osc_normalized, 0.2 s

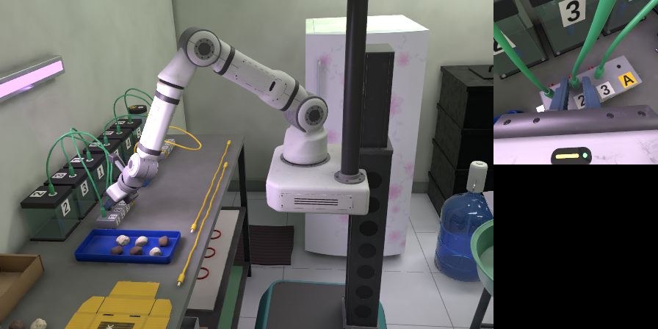R 661 223 853, 68 -22 -70, -31 -95 0, 21. Base. Camera 7 1367 1518, 17 -90 -41, -99 -16 -5

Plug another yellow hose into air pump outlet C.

[-0.059, 0.015, 0.071, 0.001, 0.008, 0.000, 0.62, 0.000, 0.000, 0.000]
